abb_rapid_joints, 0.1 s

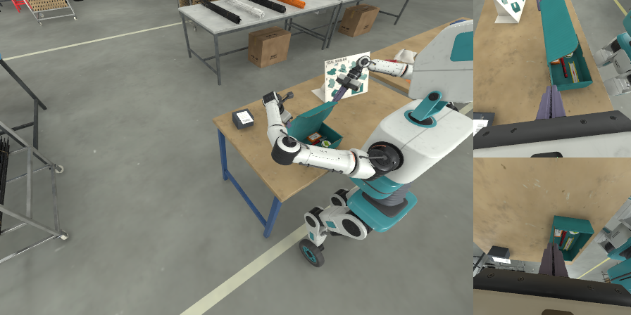R joints 96 54 -92 89 -56 75 -58, 494 -176 983, -4 57 -82, -100 -1 4, 2. L joints 102 53 -101 87 -51 73 -62, 498 182 985, -5 -57 -82, -100 2 5, 2. Torso joints 337. Base. Camera -42 863 1721, 53 -34 -78, -54 -84 -1
T_ROB_R: MoveAbsJ [95.9,53.8,-92.3,88.9,-55.9,75.0,-58.0], vmax, fine, tool0;
T_ROB_R: g_MoveTo 1.8;
T_ROB_L: MoveAbsJ [102.0,53.0,-101.0,86.9,-50.9,73.5,-62.2], vmax, fine, tool0;
T_ROB_L: g_MoveTo 1.8;
Set_torso [337.0];
Set_base [0.0,0.0,0.0];

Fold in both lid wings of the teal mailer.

T_ROB_R: MoveAbsJ [97.1,56.7,-93.1,95.0,-58.7,70.9,-49.5], vmax, fine, tool0;
T_ROB_R: g_MoveTo 0.0;
T_ROB_L: MoveAbsJ [103.4,56.5,-101.8,93.1,-53.2,69.1,-54.5], vmax, fine, tool0;
T_ROB_L: g_MoveTo 0.0;
Set_base [-0.2,0.0,0.0];
